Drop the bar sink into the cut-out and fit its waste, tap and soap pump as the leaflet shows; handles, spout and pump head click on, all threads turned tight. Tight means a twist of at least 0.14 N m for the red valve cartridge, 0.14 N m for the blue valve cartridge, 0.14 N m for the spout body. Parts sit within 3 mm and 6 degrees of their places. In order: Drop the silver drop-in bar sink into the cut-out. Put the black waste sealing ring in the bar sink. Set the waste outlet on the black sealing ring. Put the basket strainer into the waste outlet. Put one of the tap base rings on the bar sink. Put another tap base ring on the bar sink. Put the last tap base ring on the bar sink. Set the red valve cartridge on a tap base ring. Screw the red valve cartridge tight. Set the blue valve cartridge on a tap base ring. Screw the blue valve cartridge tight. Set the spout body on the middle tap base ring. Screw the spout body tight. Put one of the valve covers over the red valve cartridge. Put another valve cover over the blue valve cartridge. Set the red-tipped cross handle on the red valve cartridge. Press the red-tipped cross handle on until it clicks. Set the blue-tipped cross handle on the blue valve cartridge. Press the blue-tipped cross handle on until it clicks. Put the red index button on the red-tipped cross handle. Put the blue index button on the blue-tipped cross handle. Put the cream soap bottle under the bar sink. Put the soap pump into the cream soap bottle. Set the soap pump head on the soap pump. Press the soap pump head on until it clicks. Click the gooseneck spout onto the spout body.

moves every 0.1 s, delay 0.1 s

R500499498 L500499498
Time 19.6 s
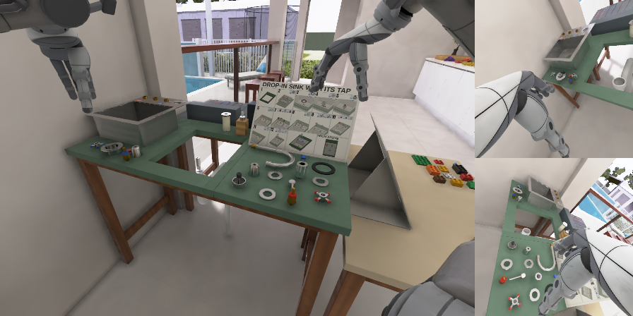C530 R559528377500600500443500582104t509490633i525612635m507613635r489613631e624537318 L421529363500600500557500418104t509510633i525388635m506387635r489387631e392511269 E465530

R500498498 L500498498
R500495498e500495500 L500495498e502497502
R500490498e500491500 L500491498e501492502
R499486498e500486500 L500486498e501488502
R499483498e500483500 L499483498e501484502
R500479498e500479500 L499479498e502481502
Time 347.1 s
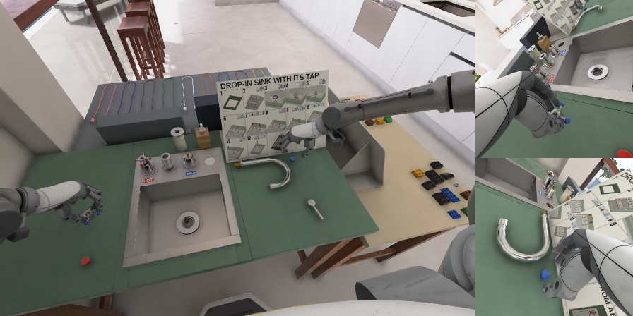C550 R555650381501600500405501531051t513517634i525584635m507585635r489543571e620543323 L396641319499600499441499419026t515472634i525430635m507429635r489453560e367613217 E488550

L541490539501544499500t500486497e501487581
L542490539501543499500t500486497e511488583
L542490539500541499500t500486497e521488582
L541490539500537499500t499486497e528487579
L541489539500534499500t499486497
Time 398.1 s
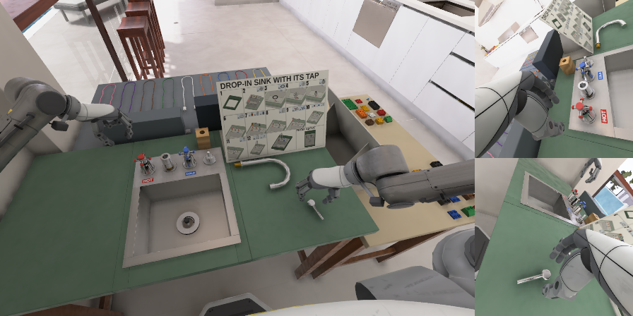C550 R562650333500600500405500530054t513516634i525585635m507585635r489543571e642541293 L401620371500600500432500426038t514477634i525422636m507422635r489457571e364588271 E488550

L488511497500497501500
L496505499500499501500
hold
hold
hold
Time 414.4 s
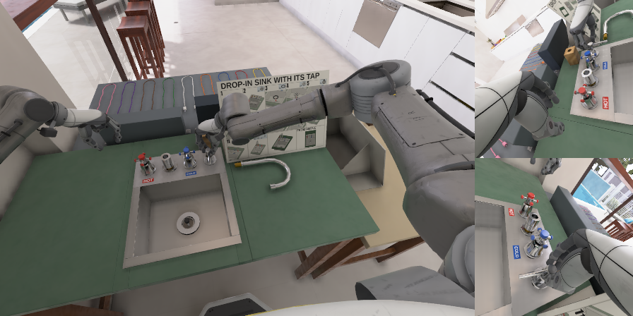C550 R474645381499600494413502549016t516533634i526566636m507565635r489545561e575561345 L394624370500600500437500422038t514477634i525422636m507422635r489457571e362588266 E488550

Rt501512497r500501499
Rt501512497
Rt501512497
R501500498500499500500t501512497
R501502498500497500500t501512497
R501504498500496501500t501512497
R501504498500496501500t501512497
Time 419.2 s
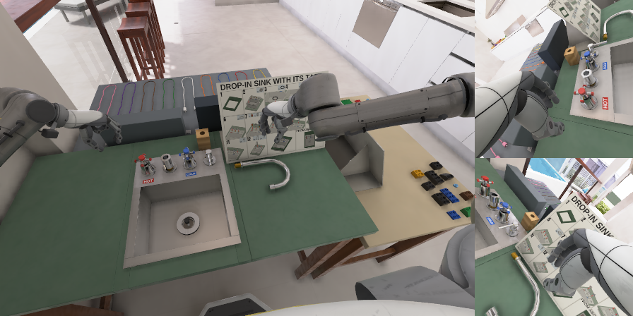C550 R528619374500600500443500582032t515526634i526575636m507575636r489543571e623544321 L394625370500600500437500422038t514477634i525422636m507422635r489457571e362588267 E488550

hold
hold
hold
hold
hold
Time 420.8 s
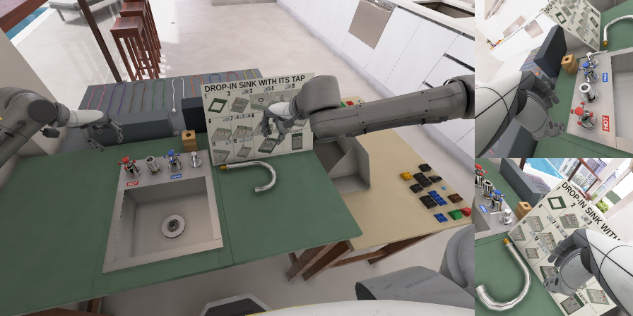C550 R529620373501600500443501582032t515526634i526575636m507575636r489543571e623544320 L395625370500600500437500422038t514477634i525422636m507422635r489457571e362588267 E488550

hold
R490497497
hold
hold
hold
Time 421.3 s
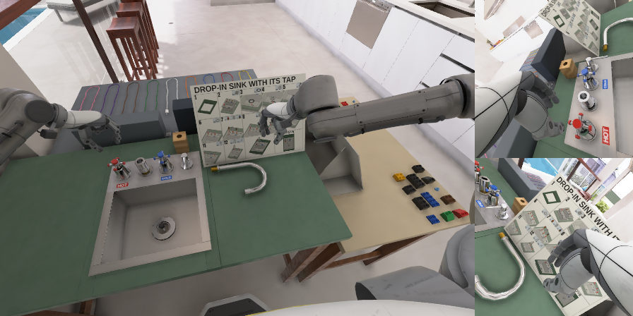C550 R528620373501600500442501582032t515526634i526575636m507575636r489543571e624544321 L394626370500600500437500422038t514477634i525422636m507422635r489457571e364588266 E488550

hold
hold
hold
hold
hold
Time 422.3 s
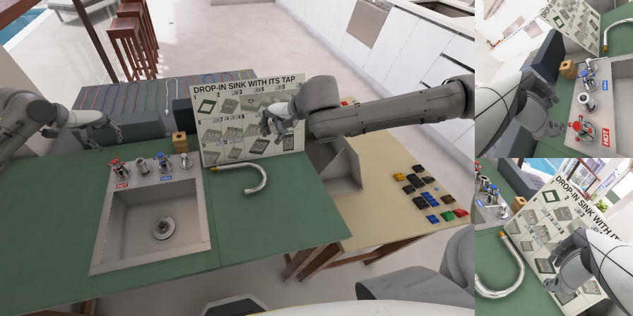C550 R528620373501600500443501582032t515526634i526575636m507575636r489543571e623544321 L394625370500600500437500422046t513480635i525417637m507420636r489457574e362588267 E488550

Lt497522497m500474499r500438548
Li499491498r501443524
Lr500469503
Lm500498499r500483498
L501498499t500497500i500501500m500501499r500497498
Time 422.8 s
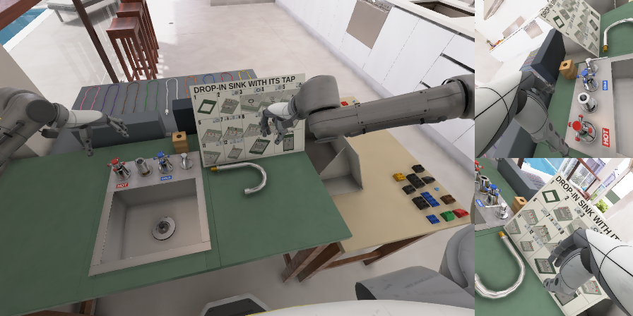C550 R529620373501600500443501582032t515526634i526575636m507575636r489543571e623544321 L394625370500600500437500422104t509509633i525389635m507388636r489396633e362588267 E488550

L504494499t501493501i500505501m500505500r500504499
L510489499500499500500t502490500i500508500m500508500r500511500
L525489500500497500500t502490500i500510500m500510500r500511500
L541494500501495500500t502490500i500510500m500511500r500511500
L550500501501493499500t502490500i500510500m500511500r500511500
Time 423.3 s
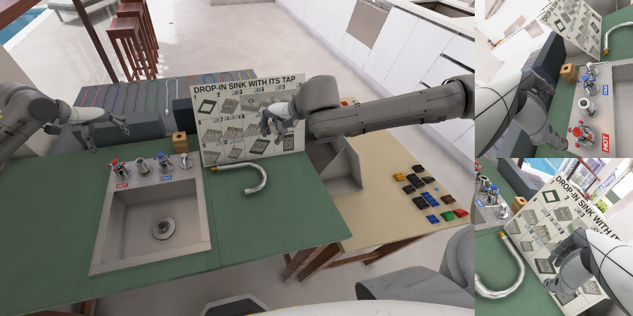C550 R529620373501600500443501582032t515526634i526575636m507575636r489543571e623544321 L399622370500600500439500421087t510499634i524397635m507395635r489400631e363588268 E488550

L553505501501492499500t502489500i500511500m500511500r500511500
L553507500502491499500t502489500i500511500m500511500r500511500
L553507500502489499500t502489500i500511500m500511500r500511500
L553507500502487499500t502490501i500511500m500511500r500511500
L553507500502485499500t501491501i500511500m500511500r500505500
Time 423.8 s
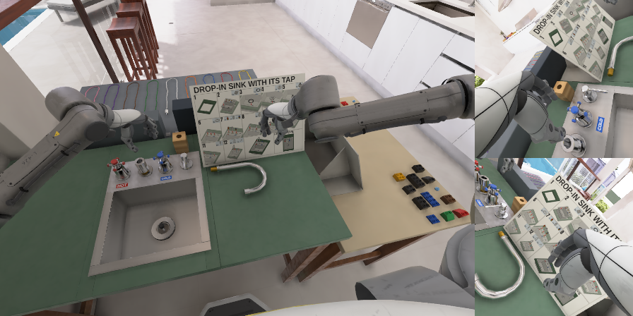C550 R529620373501600500443501582032t515526634i526575636m507575636r489543571e623544321 L426624371501600502452503412055t513484634i524413636m507412635r489417631e372598274 E488550

L553508500503484499500t501492500i500505500m500507500r500505500
L553507500503483499500t500497500i500505500m500505500
L552507500503482499500i500501500m500501500
L552507500503482500500t500496499i500504499m500501499
L552508500503483500500t500499500i500502500m500501500
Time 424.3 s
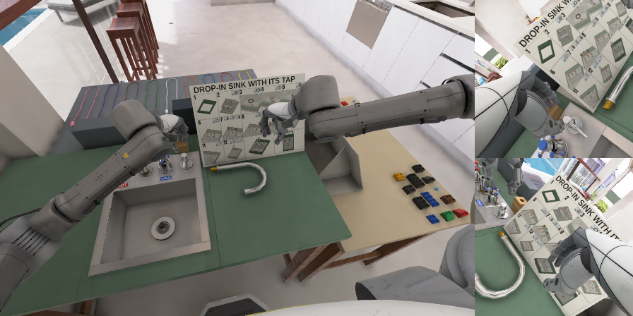C550 R528620373501600500443501582032t515526634i526575636m507575636r489543571e623544321 L454628372502600507481507402035t514474634i524424636m507423635r489425631e393612282 E488550

L553508501503484500500t500497500i500502500
L552508501503486500500t500494499i500504500m500502500
L552508500503488500500t500501500i501500500m500502500e546501517
L550511500502490500500t500502500e538493519
L547517500501492501500i500498500e539495514
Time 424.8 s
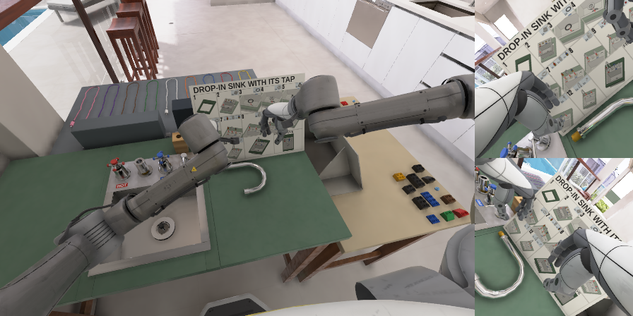C550 R528620373501600500443500582032t515526634i526575636m507575636r489543571e622544321 L482633373499599512509512401026t515469634i525428635m507425635r489425631e420619291 E488550

L539526500501494500500e537502504
L530533500501495500500e530506497
L516531499501497500500e517507495
L505522498501498500500e507506495
L499512499
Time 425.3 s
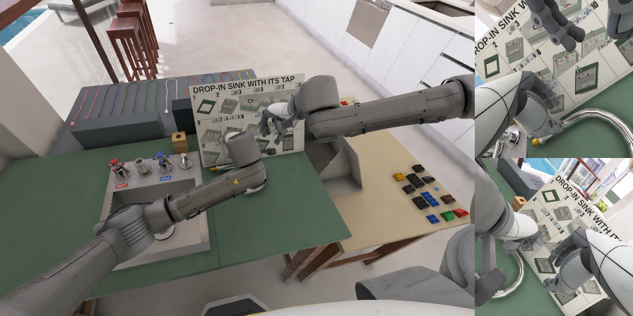C550 R528620373501600500443500582032t515526634i526575636m507575636r489543571e622544321 L501647374496599513520513403031t515473634i525426635m507426635r489425631e436620293 E488550

L498504499
hold
hold
L502499492
L506499483
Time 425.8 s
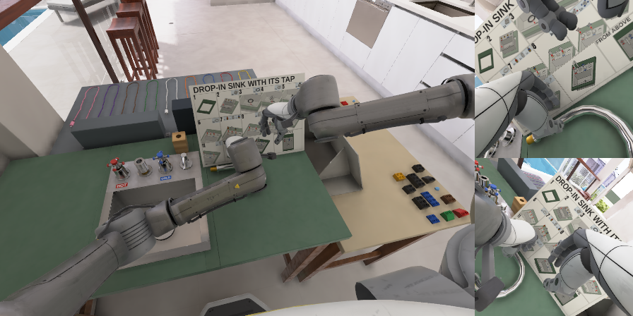C550 R528620373501600500443500582032t515526634i526575636m507575636r489543571e622544321 L501650374496599513521514403031t515473634i525426635m507426635r489425631e437621292 E488550

L510499475500501499500
L512499471
L512501470e504508490
L511503473e504507491
L507510482500500500500e503506492
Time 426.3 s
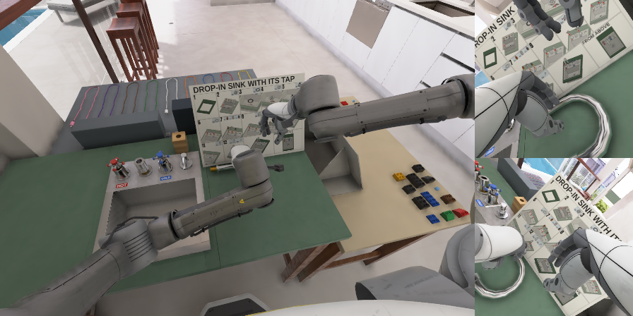C550 R528620373501600500443500582032t515526634i526575636m507575636r489543571e622544321 L506650362498599514520514403031t515473634i525426635m507426635r489425631e438625286 E488550

L503516491
L500517495
L500511494
L501505491
L502501489
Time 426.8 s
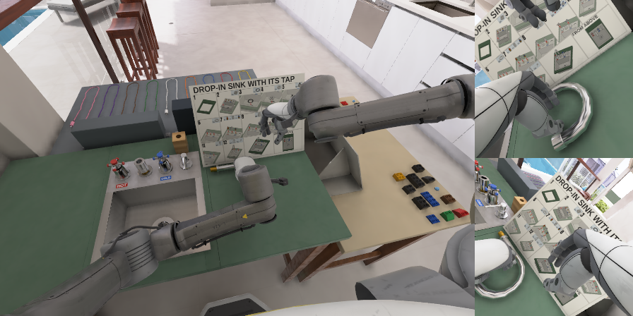C550 R528620373501600500443501582032t515526634i526575636m507575636r489543571e622544321 L509657356497599514520514403031t515473634i525426635m507426635r489425631e439628282 E488550

L502500488
L501499490t499503501
L500496496t499504501
L498491503
L497484506t500501500
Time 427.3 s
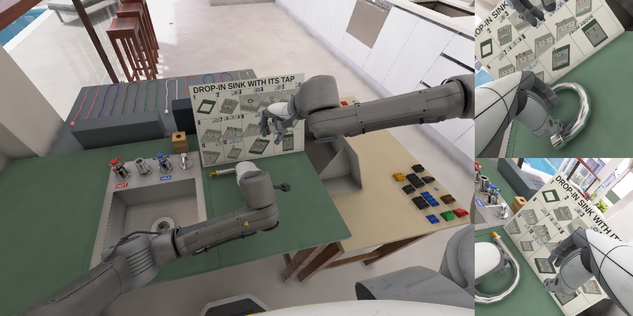C550 R528620373501600500443500582032t515526634i526575636m507575636r489543571e622544321 L510657352498599514520514403030t515473634i525426635m507426635r489425631e439630280 E488550

L496480508e499491512
L493484515t500499500e497489514
L489492522e496490513
L487497526e496490512
L487498526e496490512
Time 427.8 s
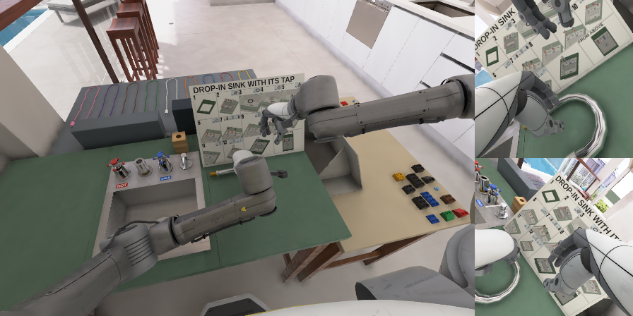C550 R528620373501600500443500582032t515526634i526575636m507575636r489543571e622544321 L507650360497599513520514403031t515473634i525426635m507426635r489425631e438626286 E488550

L489498521e497491510
L491499515501499500500e498494508
L495499507
L498499502
L499499499500500500500
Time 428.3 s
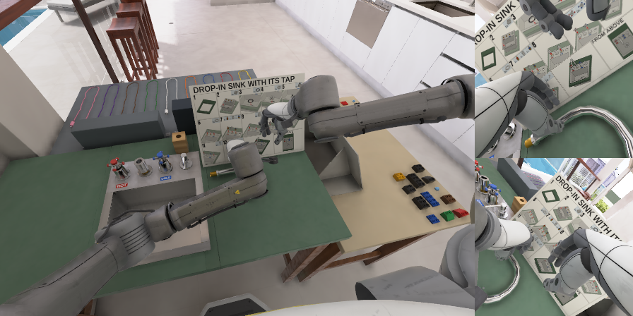C550 R528620373501600500443501582032t515526634i526575636m507575636r489543571e622544321 L502650370497599514521514403031t515473635i525426635m507426635r489425631e436622290 E488550

hold
hold
L498503498500499500500
L497508496500498500500
L496513496500498500500
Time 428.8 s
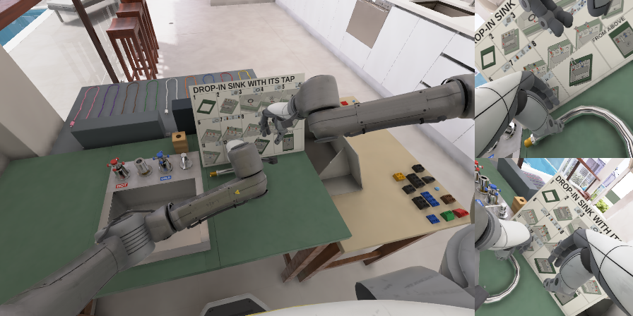C550 R528620373501600500443500582032t515526634i526575636m507575636r489543571e622544321 L501651370497599513522514403031t515473635i525426635m507426635r489425631e436622290 E488550

L496515497500498500500
L497514498
L499511498
hold
L499501499
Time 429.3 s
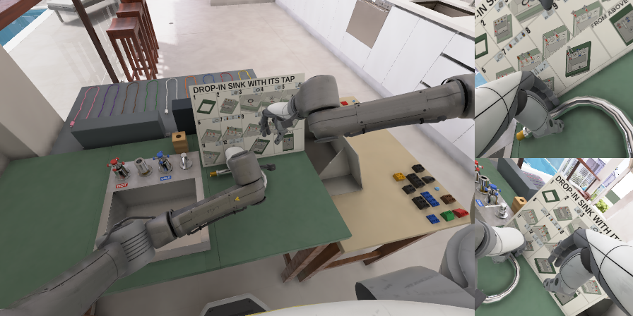C550 R528620373501600500443500582032t515526634i526575636m507575636r489543571e622544321 L501658369496599513524513404031t515473634i525426635m507426635r489425631e437625287 E488550

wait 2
Lt501496500i500503500m500503500r500504500
Lt501494500i500504500m500505500r500505500
Li500504500r500505500
Lt501495500i500505500m500505500r500505500
Lt501495500i500505500m500505500r500505500
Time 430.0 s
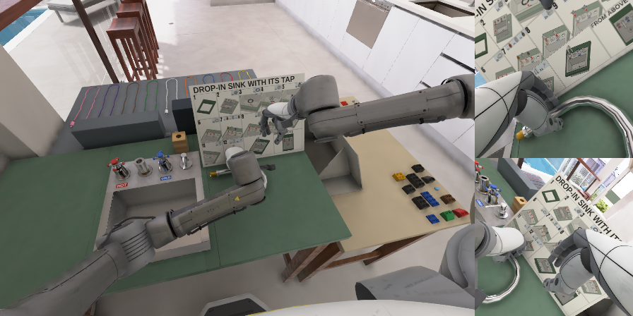C550 R528620374501600500443500582032t515526634i526575636m507575636r489543571e622544321 L501658369497599513524513404023t515469635i525430635m507430635r489430631e436625287 E488550

Lt501495500i500505500m500501500r500505500
Lt501495500i500505500m500498500r500505500
Lt501487496i499506498m500503499
Lt503474490i498512495m500508497r500504498
Lt504464483i498518492m499511496r500507497
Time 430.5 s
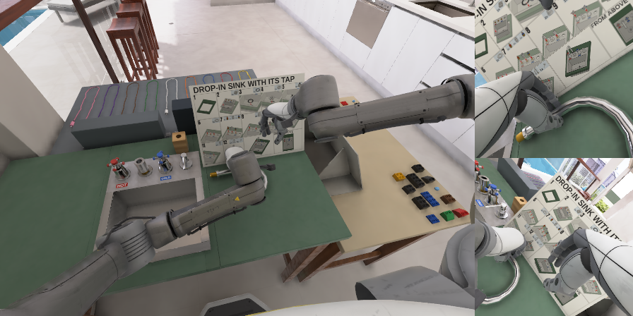C550 R528620373501600500443500582032t515526634i526575636m507575636r489543571e622544321 L501658369497599513524513404017t516466635i525434636m507432635r489435632e436625287 E488550

Lt504466484
Lt504466484i498519492m499510496r500505498
Lt504466484
Lt504466484
Lt504466484
L500496499t504466484
L500490499t504466485
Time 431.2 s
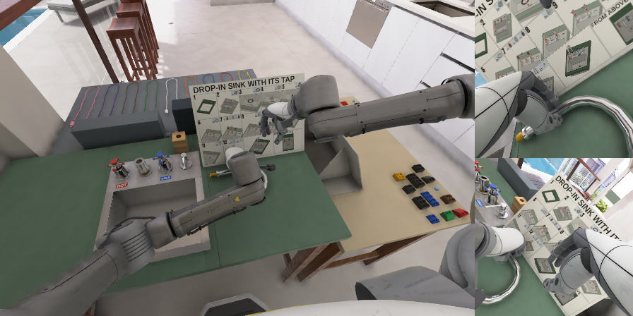C550 R528620373501600500443500582032t515526634i526575636m507575636r489543571e622544321 L500658369496599513524513404013t516463634i526435635m506434635r489435631e436625287 E488550

L499478499501500498500t503466484
L498464498501500496500t504466484e495493508
L491454498501500493500t504466485e489492508
L481450498502500490500t503466485r500503499e481495504
L470453498503500487500t503466485e467495500
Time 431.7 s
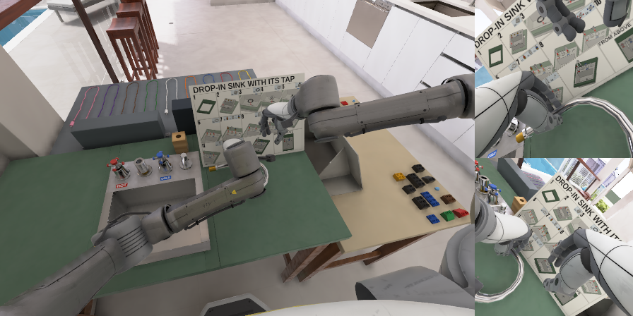C550 R528620373501600500443500582032t515526634i526575636m507575636r489543571e622544321 L499645369502599514525513404012t516464634i526435635m506435635r489436631e434623289 E488550

L459460498503500484500t503466485e458498492
L452467498503500480500t503466485e454505480
L447473497504500476500t503466485e453511468
L445478497506500472500t503466484e455513458
L443482497506500469500t503466484
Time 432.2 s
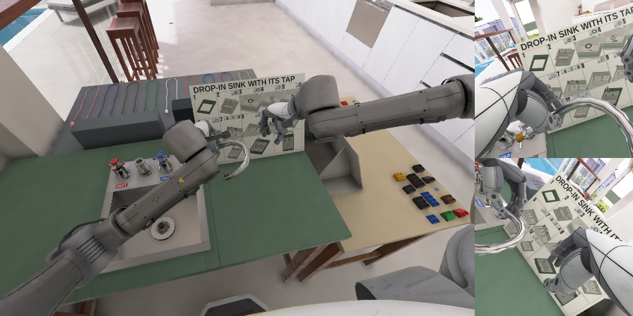C550 R528620373501600500443501582032t515526634i526575636m507575636r489543571e622544321 L480625368534592520528511405012t516464634i526436635m506435635r489436631e412625280 E488550

L442484497507500467500t503466485
L443485497508500467500t503466485
L443486497508499468500t503466485
L444486497508499469500t503466484
L445486497507500471500t503466484
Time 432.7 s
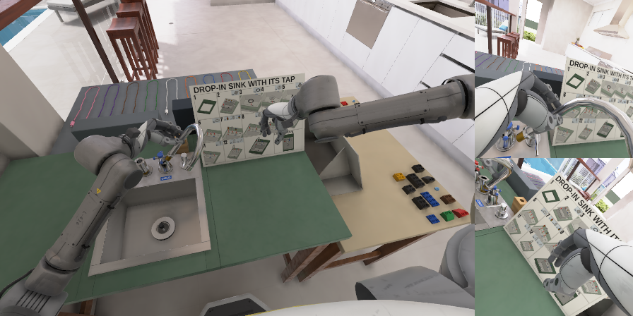C550 R528620373501600500443500582032t515526634i526575636m507575636r489543571e623544321 L452615368578555530532505406013t516464634i526436635m506435635r489436631e394630254 E488550

L445486497507500474500t503466484
L445486497506499477500t503466484
L445488498505499481500t503466484
L450499498503500485500t503466485
L457514499502500488500t503466485
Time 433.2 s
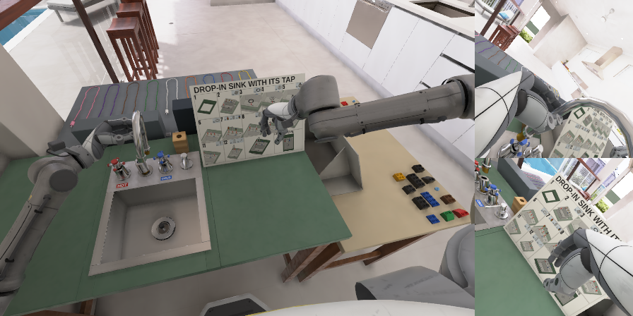C550 R529620374501600500443500582032t515526634i526575636m507575636r489543571e623544321 L423607367593512534534501406012t516464634i526436635m506435635r489436631e377622240 E488550

L471523499502500492500t503466485
L488523498501500495500t503466484
L499517498t503466484
Lt503466484
L502500499t503466484
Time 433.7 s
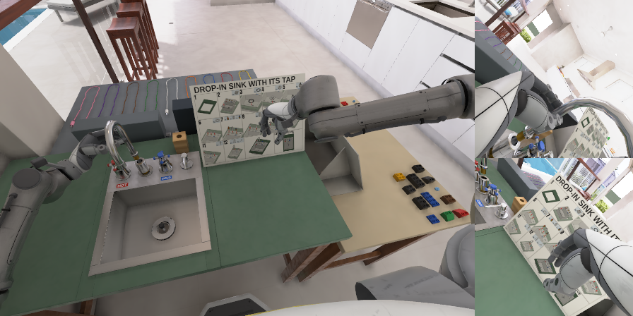C550 R529620373501600500443501582032t515526634i526575636m507575636r489543571e623544321 L410616367594498534534500406012t516464634i526436635m506435635r489436631e380624238 E488550

Lt502466484
Lt502466484
Lt502466484
Lt502466485
L502499499t502466485m501509496
Lt502466485
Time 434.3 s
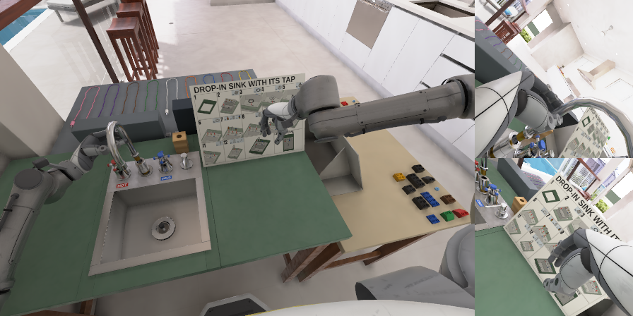C550 R529620373501600500443501582032t515526634i526575636m507575636r489543571e623544321 L410616367594499534534499406012t516464634i526436635m506435635r489436631e380624238 E488550

Lt502466484
Lt502466484
Lt502466485i496518493
L500499500t502466485
L499504501499504500500t502466485
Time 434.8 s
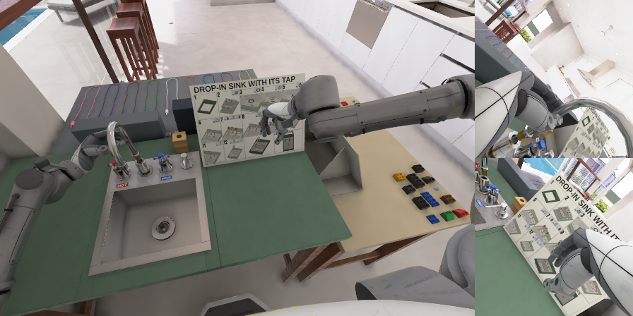C550 R529620373501600500443501582032t515526634i526575636m507575636r489543571e623544321 L410617367594499534534499406012t516464634i525435635m507435635r489435631e380624238 E488550

L499508501499507499500t502466484
L499509500t502466484
L500508500t502466484
L501504499t502466484
Lt502466484
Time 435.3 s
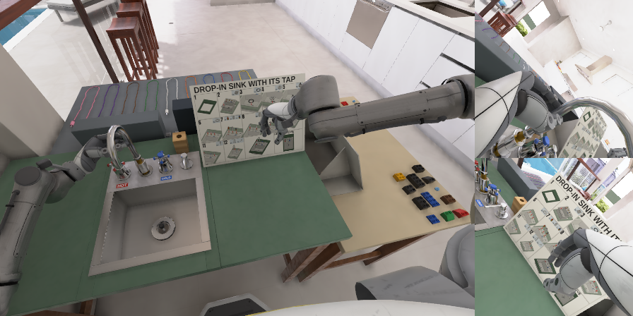C550 R529620373501600500443501582032t515526634i526575636m507575636r489543571e623544321 L410621368596498528528498404012t516463634i524435635m507435635r489436631e382625241 E488550

Lt502466484
Lt502467485
L500500499t502467485
L500503499t502467485
L500507498t502467485
L500509498t502467485
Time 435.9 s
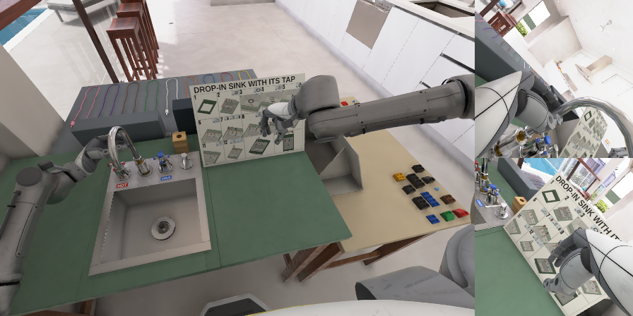C550 R529620373501600500443501582032t515526634i526575636m507575636r489543571e623544321 L410622368596498528528499404012t516463634i524435635m507435635r489435631e382626242 E488550

L500509499t502467485m499510496
L501505499t501467485
L501501499t501467485
Lt501467485
Lt501467485
R499498499t500499500i500501500m500501500 Lt501467485
